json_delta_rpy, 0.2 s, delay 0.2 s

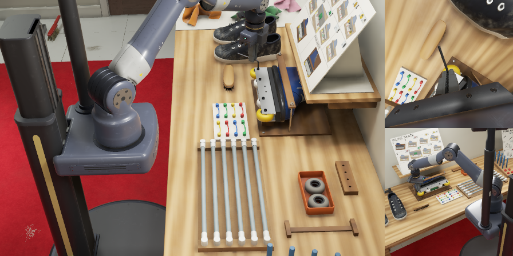R 513 380 121, -2 1 -100, 66 75 0, 4. Base. Camera 326 -1271 1144, -2 78 -63, 100 0 -4

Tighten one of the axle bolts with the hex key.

{"arm": {"position": {"x": 5.0, "y": 3.3, "z": 0.1}, "rotation": {"roll": -0.3, "pitch": -0.1, "yaw": -12.5}, "grip": 0.00}}
